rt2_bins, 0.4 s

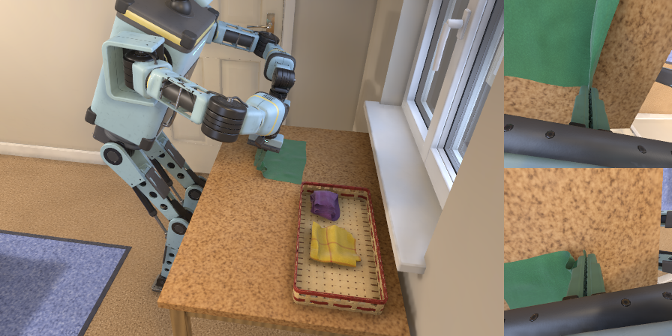R 396 -161 812, -23 0 -97, -97 -1 23, 2. L 400 103 817, -23 0 -97, -97 -1 23, 2. Base. Camera 527 -1273 1561, -11 82 -57, 99 15 2

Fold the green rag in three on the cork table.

0 166 129 101 128 169 128 247 169 130 99 127 170 128 251 128 128 128
